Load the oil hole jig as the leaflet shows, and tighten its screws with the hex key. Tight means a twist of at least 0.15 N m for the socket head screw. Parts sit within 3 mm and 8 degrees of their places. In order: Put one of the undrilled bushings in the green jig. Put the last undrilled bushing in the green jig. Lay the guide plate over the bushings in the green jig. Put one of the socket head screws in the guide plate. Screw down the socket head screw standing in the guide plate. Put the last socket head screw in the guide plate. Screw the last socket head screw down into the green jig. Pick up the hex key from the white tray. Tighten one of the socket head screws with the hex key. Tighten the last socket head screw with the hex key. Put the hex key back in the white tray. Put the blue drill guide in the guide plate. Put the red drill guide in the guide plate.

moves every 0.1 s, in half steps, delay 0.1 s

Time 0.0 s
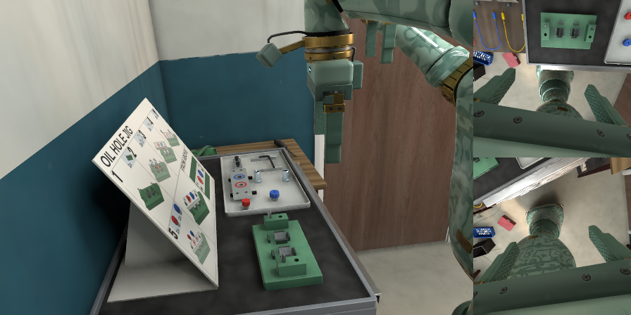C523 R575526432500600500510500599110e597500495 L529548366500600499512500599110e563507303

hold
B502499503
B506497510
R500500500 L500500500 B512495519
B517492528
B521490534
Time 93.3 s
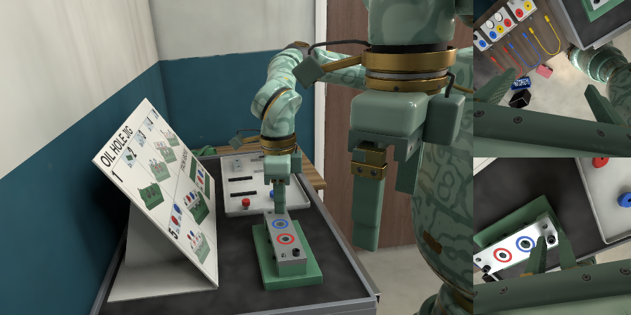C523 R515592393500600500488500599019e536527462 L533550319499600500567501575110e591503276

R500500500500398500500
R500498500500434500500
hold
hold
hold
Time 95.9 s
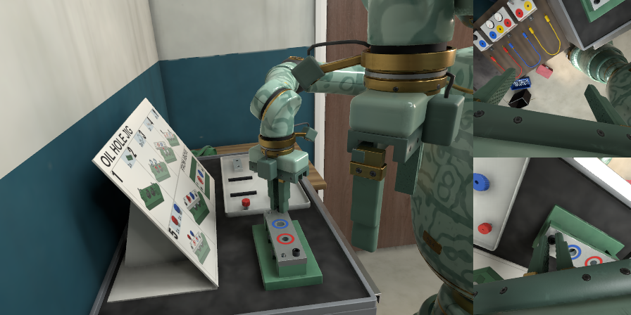C523 R514592393500600500550500413012e534537463 L533550319499600500567501575110e591503276

R504498502500610500500
R504498502500610500500
R504498502500610500500
R503498501500610500500
R503498501500612500500
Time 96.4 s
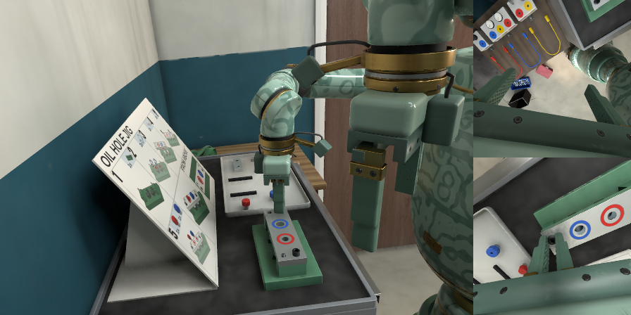C523 R514592393500600500463500407012e534541463 L533550319499600500567501575110e591503276

R503498501500612500500e498530497
R503498501500610500500
R503498501498608501500
R503498501498610501500
R503498501498586501500
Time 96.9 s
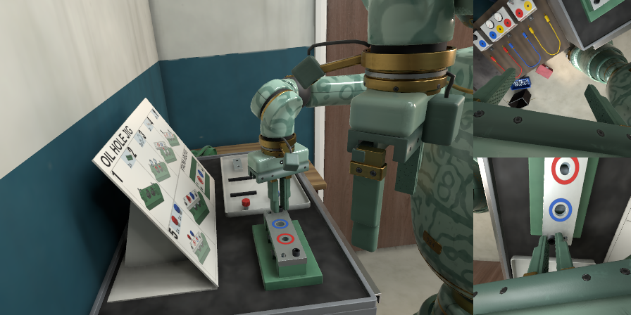C523 R514592393500600500401500483012e533548462 L533550319499600500567501575110e591503276

R503498501500542500500
hold
hold
R503498501500500500510
R503498501500500500507
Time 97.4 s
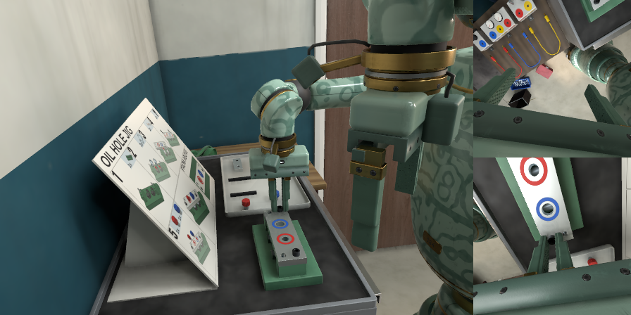C523 R514592393500600500400500502021e533550462 L533550319499600500567501575110e591503276

hold
hold
R500500500500492500500
R500500500500456500500
R500498500500416500500
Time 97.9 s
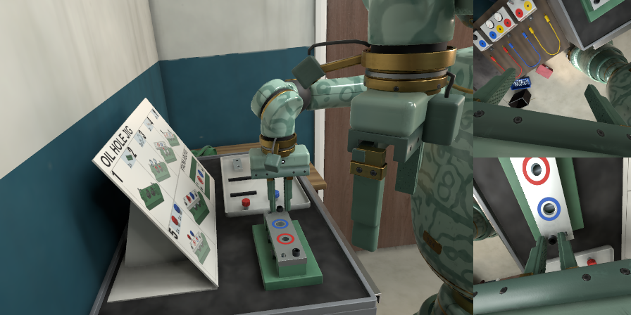C523 R514592393500600500402500480019e533549462 L533550319499600500567501575110e591503276

R503498501500394500500
R503498501502390499500
R500498500502390499500
R500498500500390500500
R503500501499390498500
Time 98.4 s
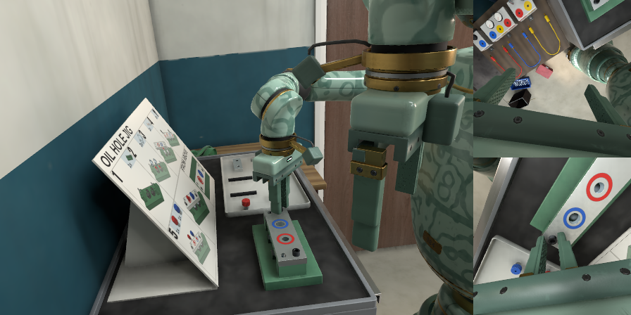C523 R515592393500600500464500407019e534542463 L533550319499600500567501575110e591503276

R503498501500390500500e501486502
R500498500500390500500
R500498500500392500500
R501500502502392499500
R501498502500390500500
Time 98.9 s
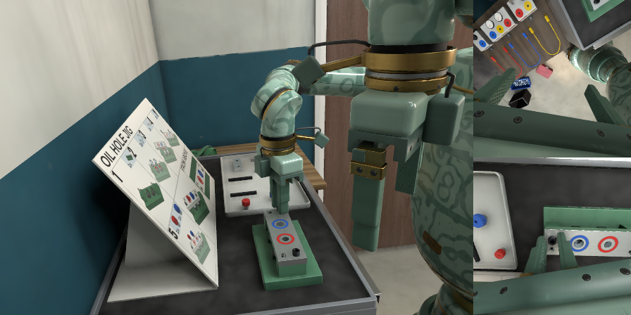C523 R515592393500600500551500414019e534537463 L533550319499600500567501575110e591503276

R502498499500388500500
R502498499500390500500
R500500500502390499500
R500498500500390500500
R501498502500392500500
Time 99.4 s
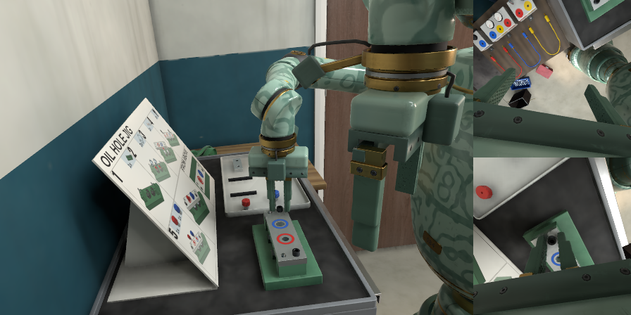C523 R514592393500600500600500507019e535532463 L533550319499600500567501575110e591503276

R501498502500390500500
R501500502502388499500
R502500499502392499500
R502498499500392500500
R501498502499390498500
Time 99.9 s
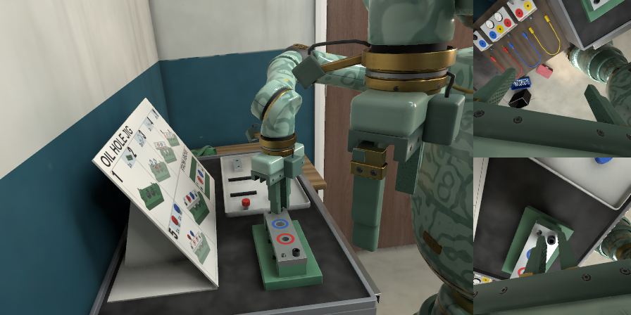C523 R515592393500600500556500583019e536528462 L533550319499600500567501575110e591503276

R501498502500390500500e501496497
R500500500500390500500
R502500499502390499500
R500498500502398499500
R500498500500434500500
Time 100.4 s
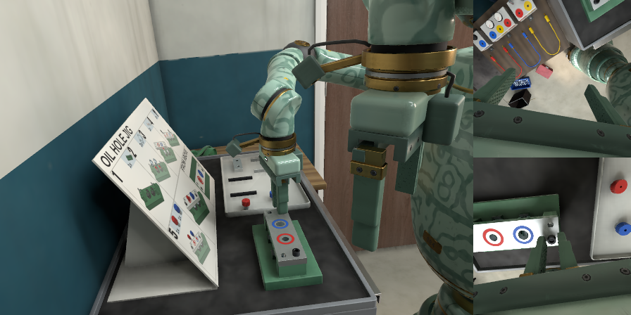C523 R515592393500600500461500592019e536526461 L533550319499600500567501575110e591503276

hold
R501500502500496500500
hold
R503498501
R503498501500500500489
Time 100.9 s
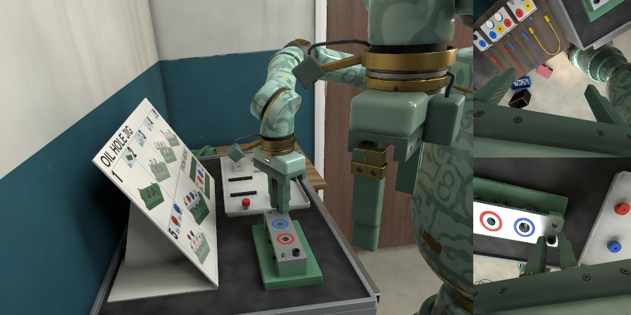C523 R515592393500600500451500587019e537526462 L533550319499600500567501575110e591503276

hold
hold
hold
R500500500500508500496
R500500500500546500500
R500500500500586500500
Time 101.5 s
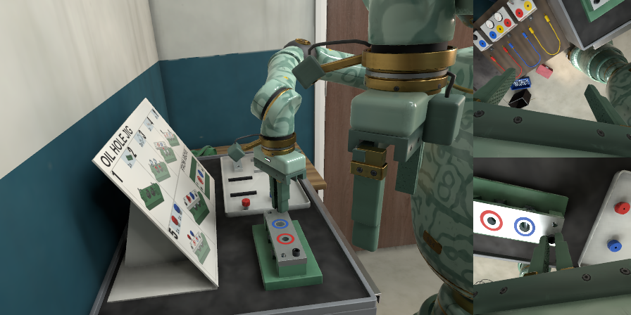C523 R515592393500600500463500593011e536526462 L533550319499600500567501575110e591503276

R500500500500604500500
R500500500501608502500
R501500502501612502500
R501500502498610501500
R499500503498610501500
